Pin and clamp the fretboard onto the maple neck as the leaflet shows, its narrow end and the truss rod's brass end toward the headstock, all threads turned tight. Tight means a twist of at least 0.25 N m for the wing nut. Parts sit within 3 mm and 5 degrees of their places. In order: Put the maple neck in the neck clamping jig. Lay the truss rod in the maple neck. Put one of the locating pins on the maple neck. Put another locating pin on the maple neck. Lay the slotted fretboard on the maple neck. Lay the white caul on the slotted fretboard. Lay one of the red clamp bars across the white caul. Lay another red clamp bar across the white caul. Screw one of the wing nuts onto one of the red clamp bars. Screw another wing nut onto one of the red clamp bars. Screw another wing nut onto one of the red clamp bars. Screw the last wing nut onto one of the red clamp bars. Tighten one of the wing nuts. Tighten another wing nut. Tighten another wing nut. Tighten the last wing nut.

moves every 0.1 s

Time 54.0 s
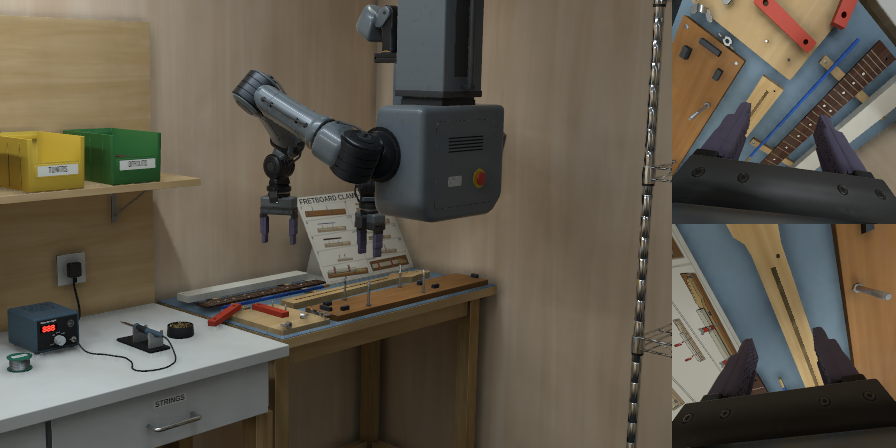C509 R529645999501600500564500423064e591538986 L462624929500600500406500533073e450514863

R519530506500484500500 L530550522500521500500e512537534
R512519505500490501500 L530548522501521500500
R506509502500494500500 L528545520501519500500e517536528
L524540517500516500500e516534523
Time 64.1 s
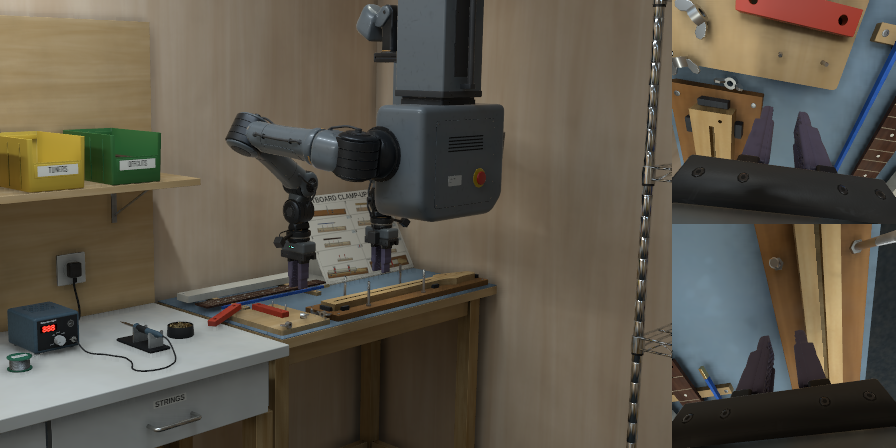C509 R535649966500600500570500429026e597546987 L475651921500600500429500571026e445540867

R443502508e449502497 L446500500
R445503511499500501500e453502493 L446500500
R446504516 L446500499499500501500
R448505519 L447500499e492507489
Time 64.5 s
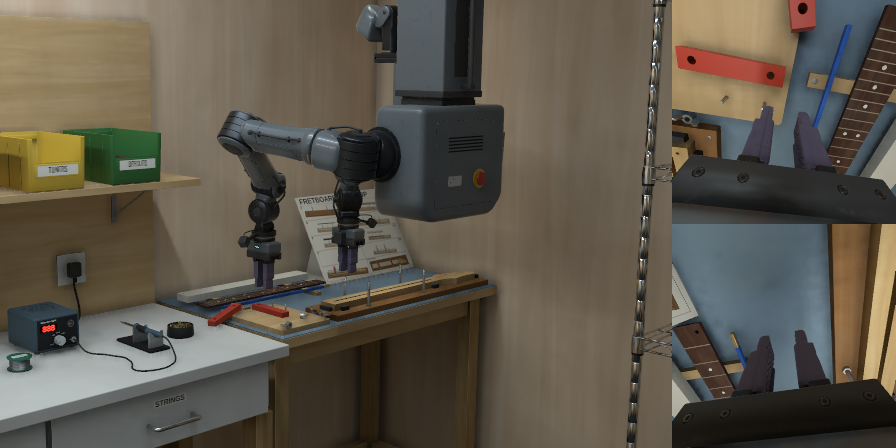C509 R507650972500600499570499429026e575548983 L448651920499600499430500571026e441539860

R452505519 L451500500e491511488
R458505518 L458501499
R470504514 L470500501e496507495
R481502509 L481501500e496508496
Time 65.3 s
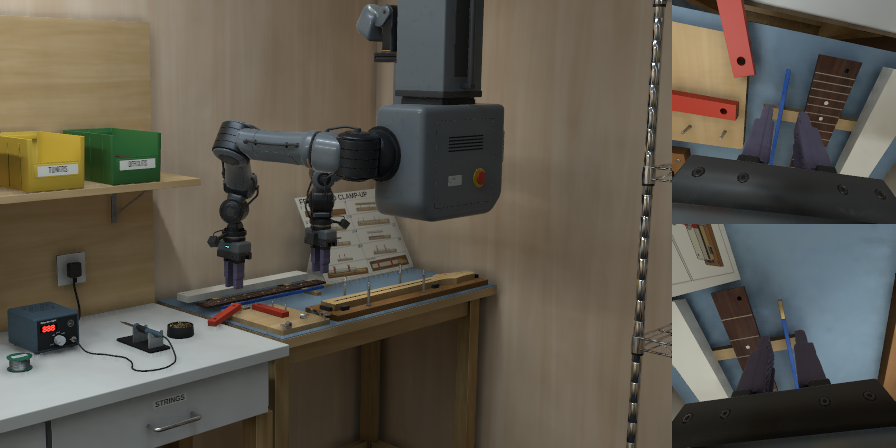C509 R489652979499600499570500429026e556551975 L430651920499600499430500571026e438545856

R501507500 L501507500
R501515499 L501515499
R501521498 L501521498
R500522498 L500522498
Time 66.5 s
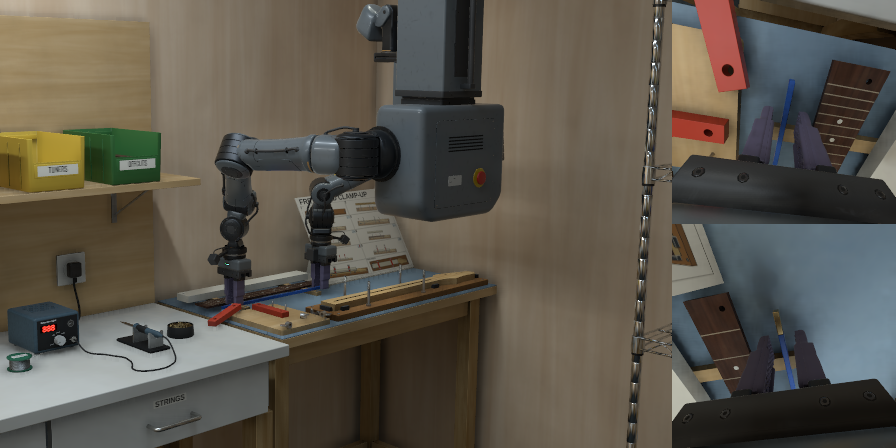C509 R489664978499600499570500429026e554558973 L430664919499600499429500571026e439553858

hold
hold
hold
hold
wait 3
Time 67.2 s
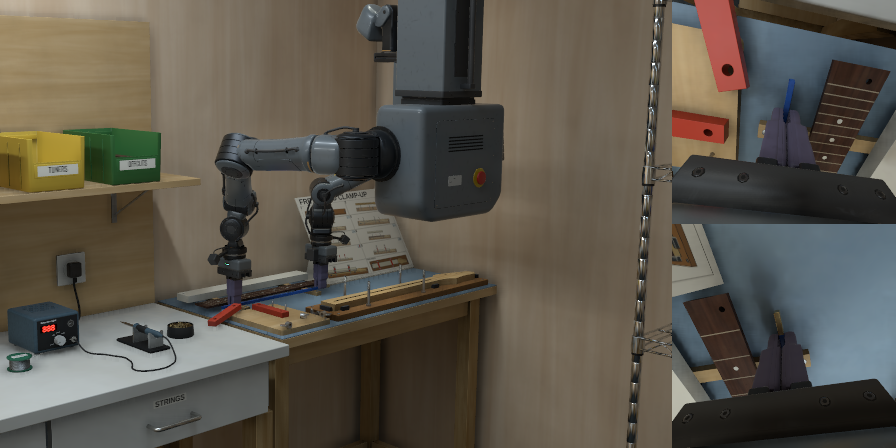C509 R489665978499600499570500429005e554558973 L430664919499600499429500571005e439553858

R500491500 L500490500
R501480500 L501480500
R506471501 L506471501e496478495
R515469500 L515468500
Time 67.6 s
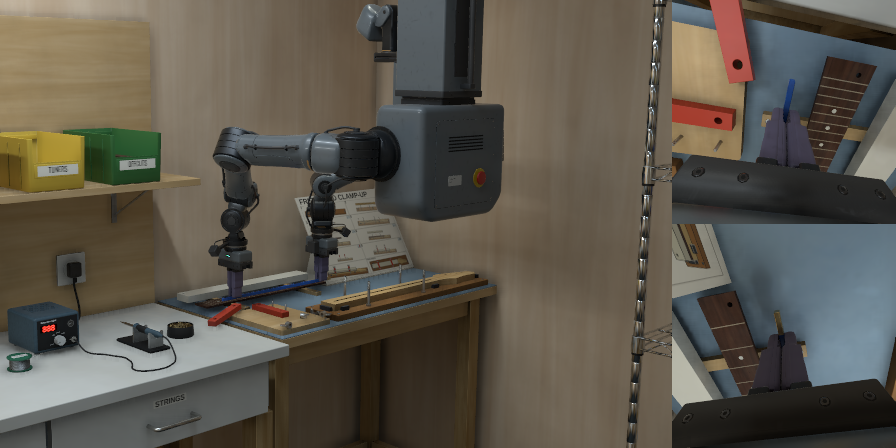C509 R490657978499600499571500429005e557554975 L431656919499600499429500571005e438547857

R531474501e532479518 L531475502
R545483502e543482519 L546484502
R553489502 L554489501500500499500
R553489502 L553490502
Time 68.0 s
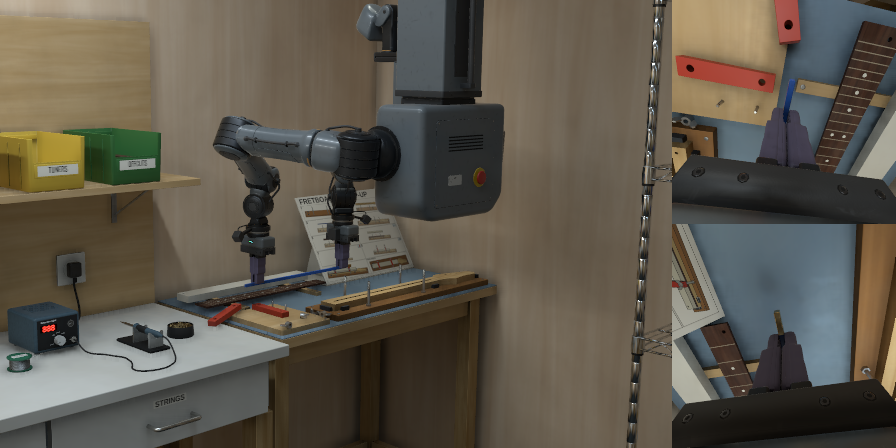C509 R505649979499600500571500429005e575546983 L446648920499600499429500571005e438542857

R553490501500500499500 L553491502
R553490501 L553490502
R554490502 L554490502501501499500e512495516
R554490502e555493499 L554490503
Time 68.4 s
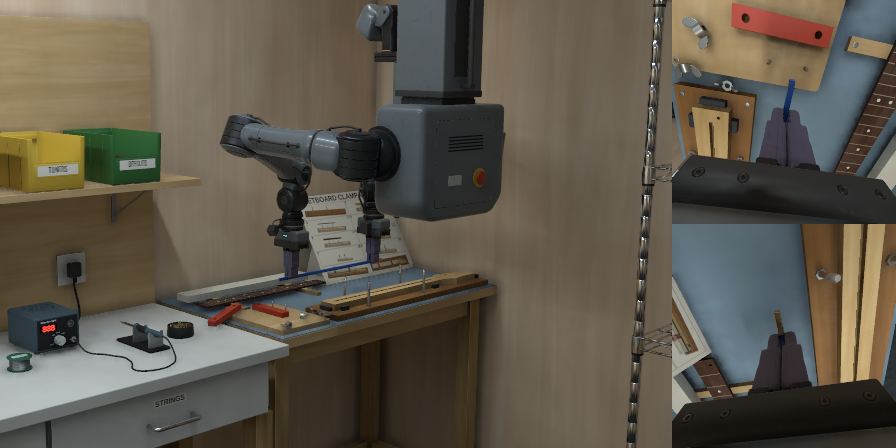C509 R532643980500600500571500429005e599544986 L473643921499600500429499571005e443540864

R553490502 L554491502
R552492503 L552492503
R549498501 L549498501
R543501501 L543501501
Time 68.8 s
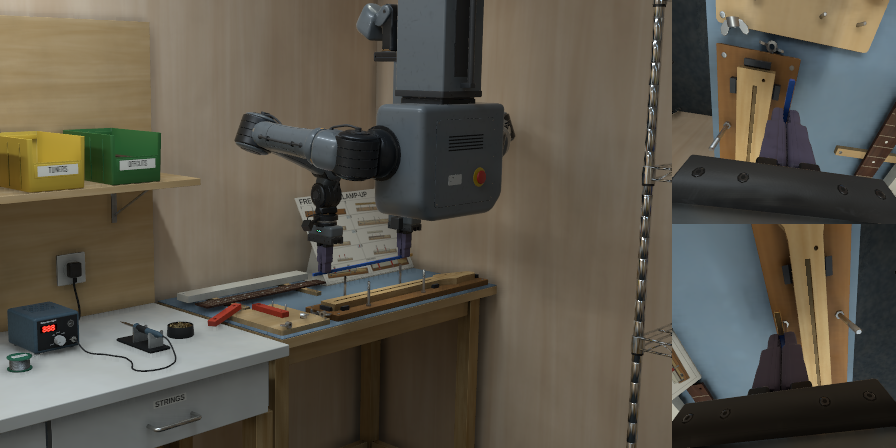C509 R555640982500600500571500429005e623543983 L496640922499600500429499571005e451540874

R531503501 L532502501
R521502501 L521502501
R510501500 L510501501
hold
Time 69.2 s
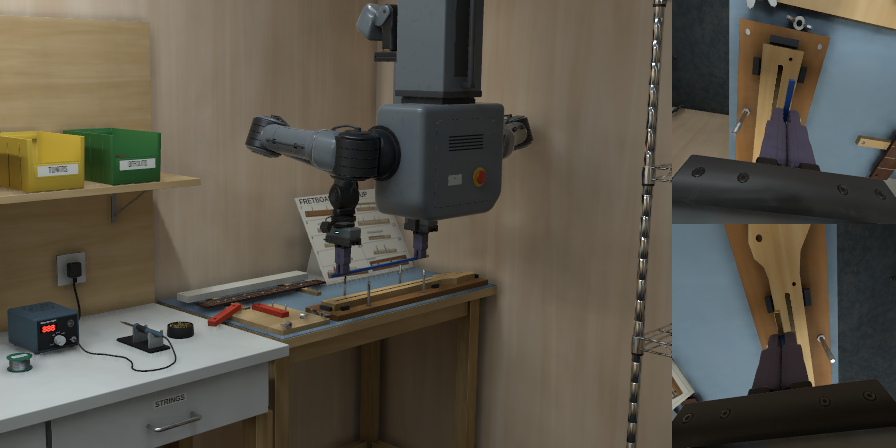C509 R566641982500600500571500429005e633545979 L506641923499600500429500571005e456542879

L500500500
hold
R501501500 L501500500
R504503497 L504503497
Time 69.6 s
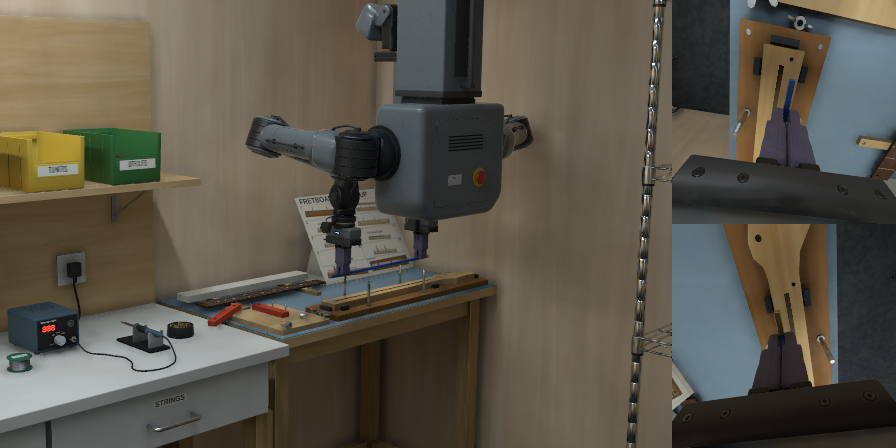C509 R566641982500600500571500429005e633545979 L506641923499600500430500571005e456542879

R507508494 L507507494
R505516494 L505515495
R502522497 L502522498
R500524500 L501525500
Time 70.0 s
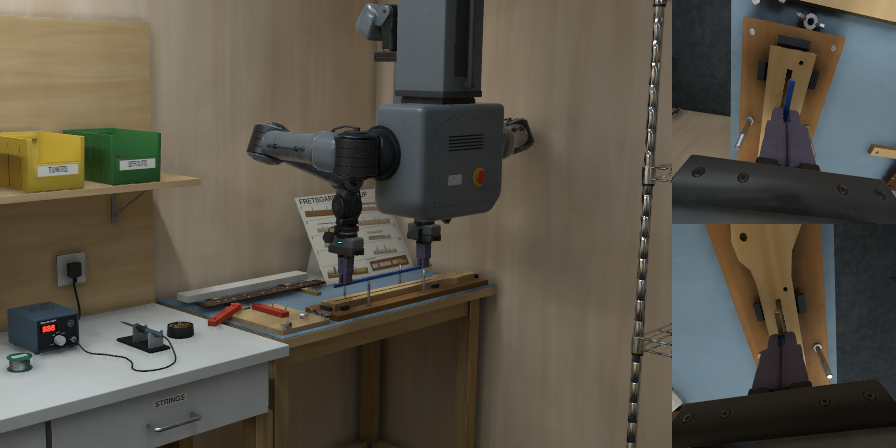C509 R568649980500600500570500429005e634547979 L508649921500600500430500571005e457547879

R500524500 L501524500
R500519500 L501519500
R500513500 L500513500e503506503
R500507500e500501501 L500506501
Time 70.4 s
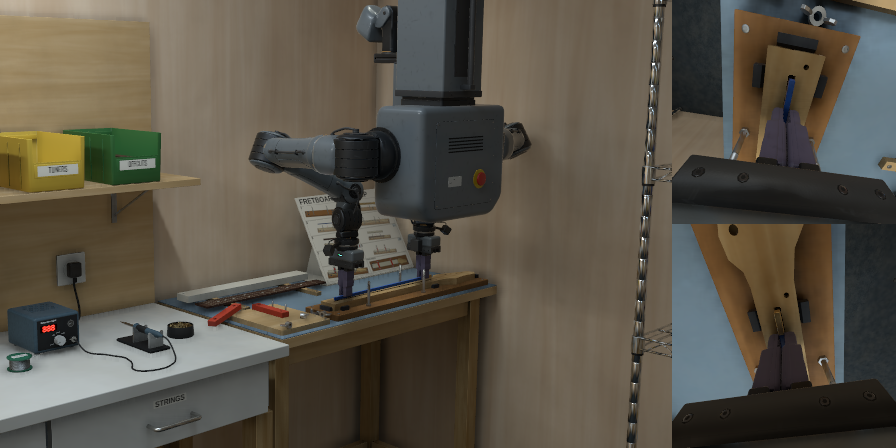C509 R568657980500600500571500429005e631551980 L508657921499600500430500571005e458552880

Re499499500 L500501500
hold
hold
hold
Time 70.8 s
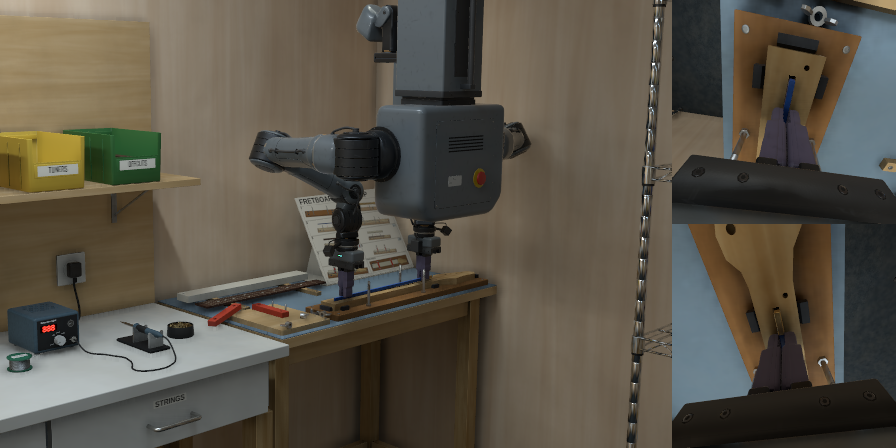C509 R568657980500600500571500429005e631550980 L508657921499600500430500571005e458552881

hold
R499501500 L500501501
R499503500 L500503501
R499504500 L500504501
R499504500 L500504501
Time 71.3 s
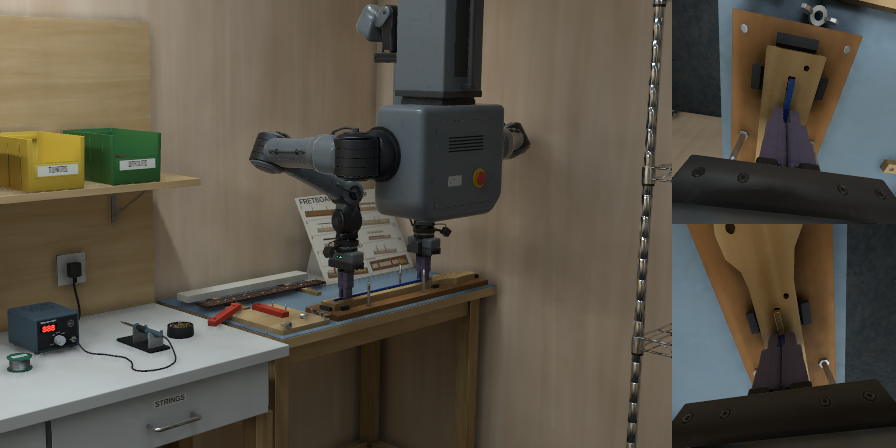C509 R568658980500600500571500429005e631551981 L508658921500600500430500571005e458553881

R499503500 L500503501
hold
R500501500
R500500500 L500500500
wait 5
R500500500500500500510 L500500501500500500510
R500500500500500500509 L500500501500500500509
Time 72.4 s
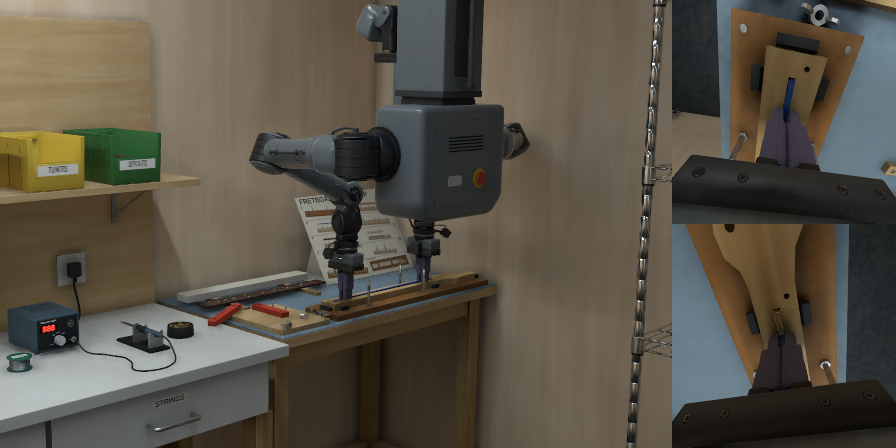C509 R568659980500600500571500429005e630551981 L508659921500600500430500571005e458553881

hold
hold
hold
hold
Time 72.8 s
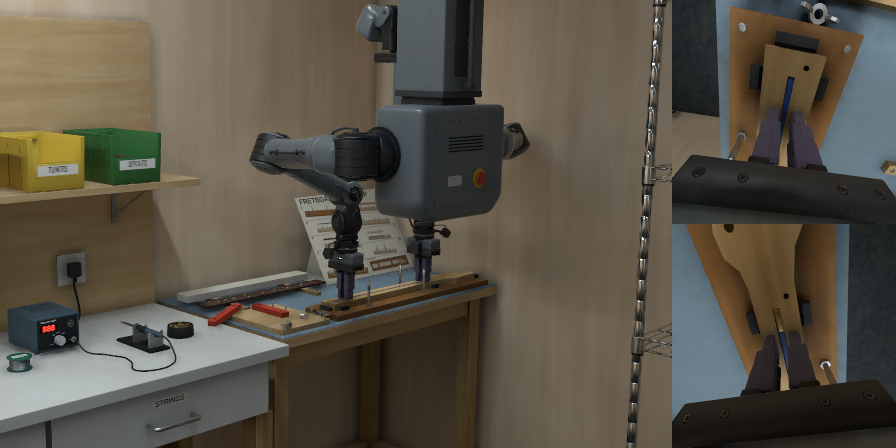C509 R568659980500600500571500429014e630551981 L508659921500600500430500571014e459553881

R500496500 L500495500
R500487500 L500485500
R496476498500500500509 L494477496500500500509
R490468493 L483473487
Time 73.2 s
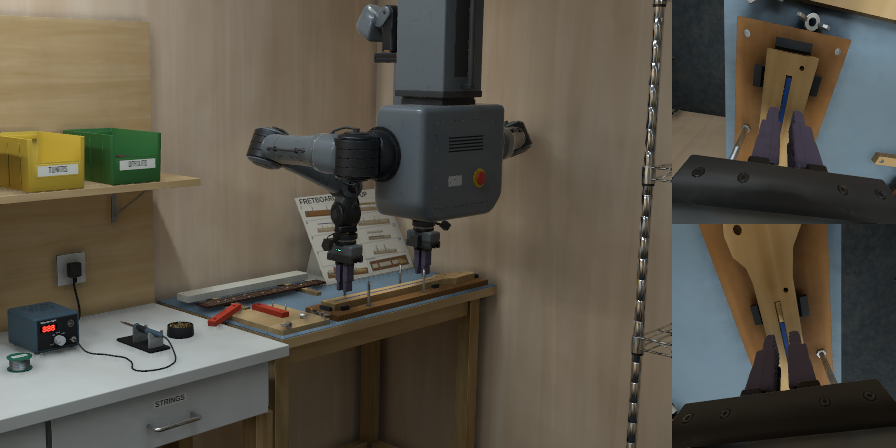C509 R567651979500600500571500429014e632549980 L506651920500600500430500571014e457550879

R480466486 L470476478
R468469479 L459486471e466484464
R461474473 L453493466e465487457
R458476470 L451495464e466489452
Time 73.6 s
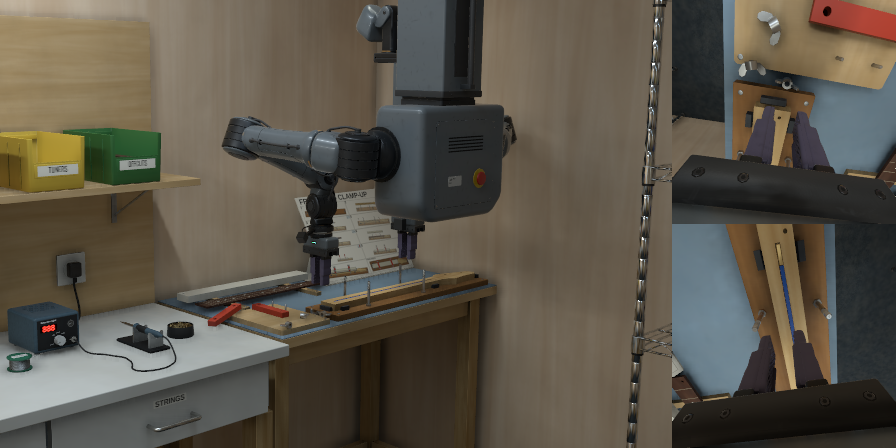C509 R554639971500600500571500429023e622545984 L490645908499600500430499571023e443543864

R457480470e448479510 L452496464
R456484470e445477506 L451496465
R456489469e441484501 L452496464
R454494467e438483496 L451495464500500500500
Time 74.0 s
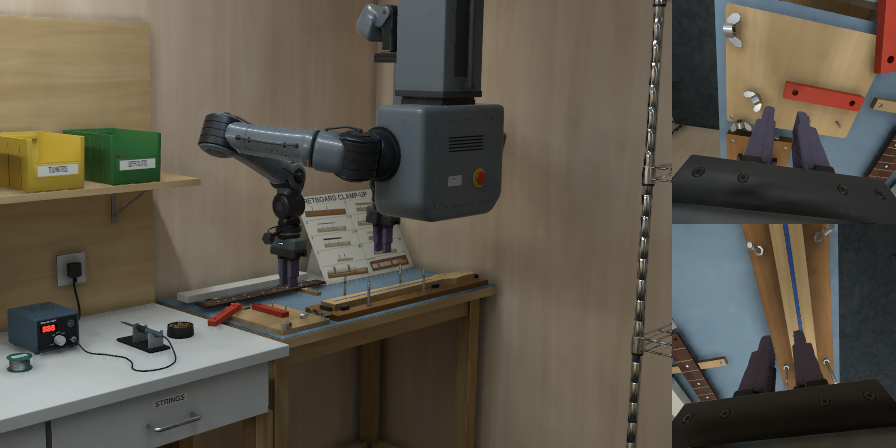C509 R533631955500600500571500429023e597536986 L467643890500600500430500571023e431539840

R453498467e438484491 L451495465
R454500468e441493487 L452495465
R454500468e447499486 L453495466
R454500468e448503482 L456496467
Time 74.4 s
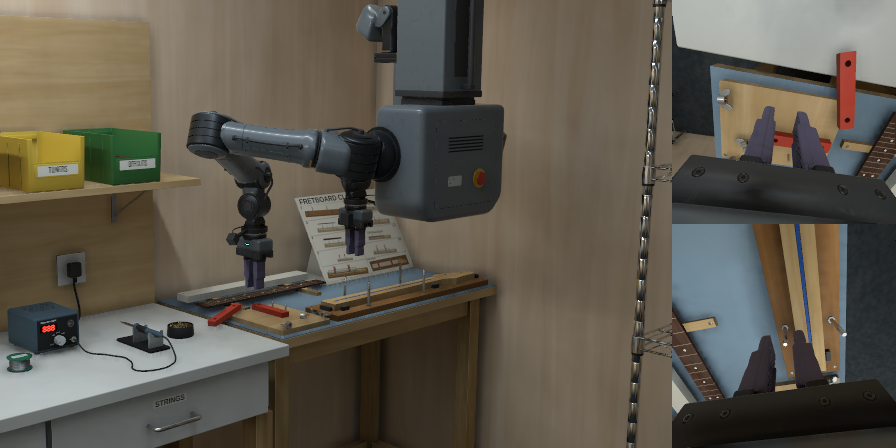C509 R512631940500600500571500429023e570532980 L445641874500600500430500571023e428537814

R454501469e450502478 L463497472500500500500
R454503468 L473498480
R455507469 L484499488
R456513469 L493499496
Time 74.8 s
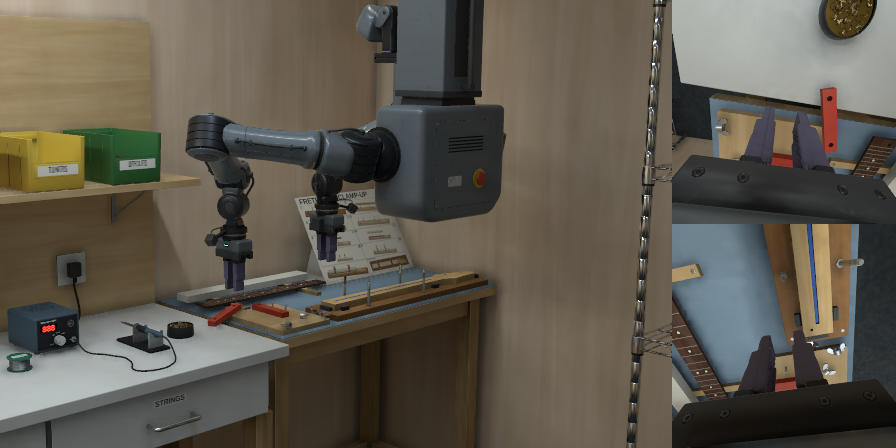C509 R495633928501600500571499429023e548535968 L436640866500600500430500571023e429538801

R457519470
R458524471e462516465
R461526474
R465525476
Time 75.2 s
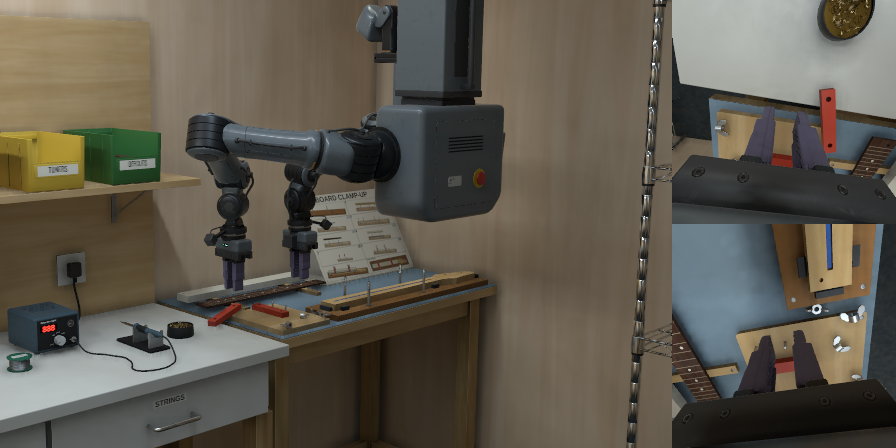C509 R474644913501600500571499429023e531543952 L435640866500600500430500571023e429537801

R472522481
R480516487
R488509493
R495504498
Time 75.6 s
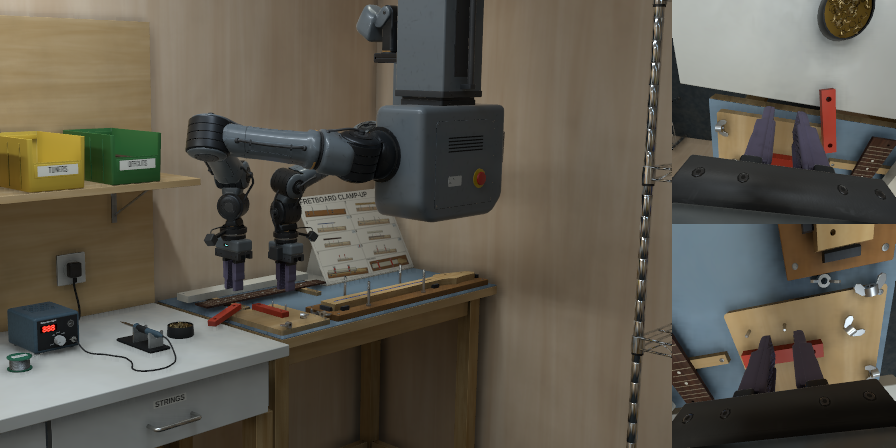C509 R467650907500600500571499429023e524549941 L435640866500600500430500571023e429537801

R499501500
hold
hold
R500508500
R500516499
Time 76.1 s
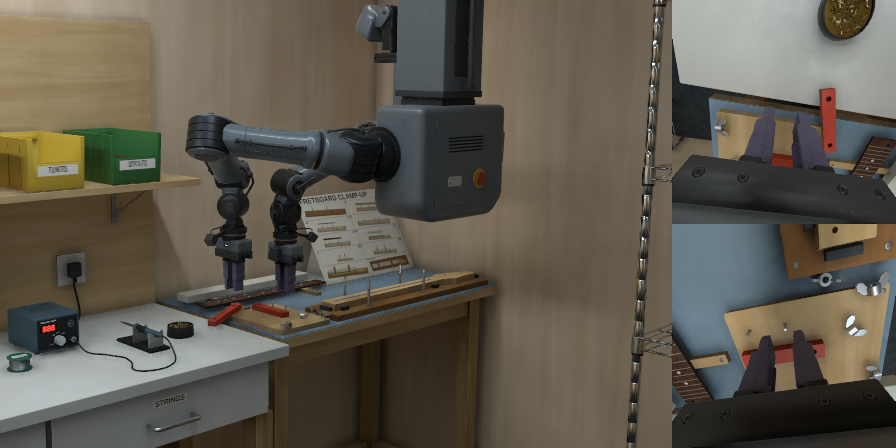C509 R466650907500600500571500429023e524550941 L435640866500600500430500571023e429538801

R501522498
R501523499
R501520500
R500514500
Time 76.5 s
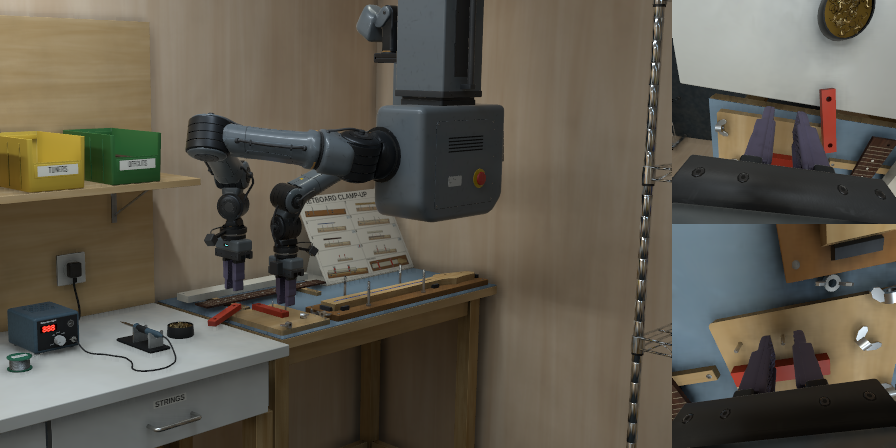C509 R467661907500600500571500429023e523556939 L435640866500600500430500571023e429538801

R500507500
R500503500
hold
R500500500500500500476
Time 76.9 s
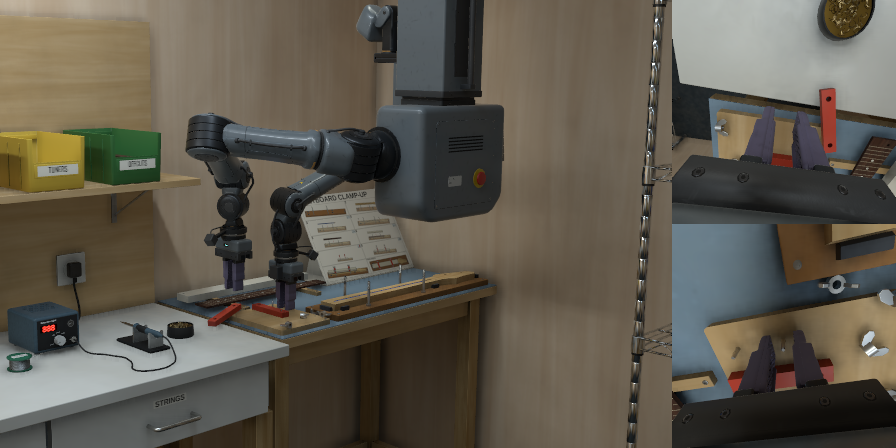C509 R467663907500600500571500429023e523558939 L435640866500600500430500571023e429538801

hold
hold
hold
hold
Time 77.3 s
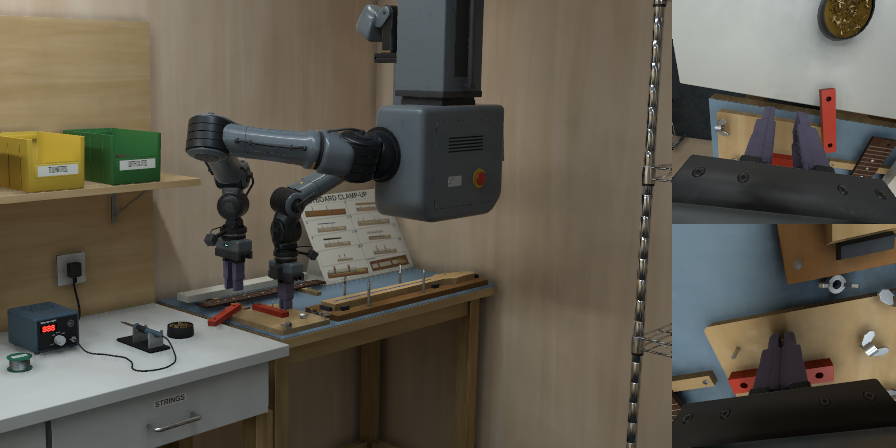C509 R467663907500600500571500429004e523558939 L435640866500600500430500571023e429538801

hold
hold
hold
R500490500
R501479500
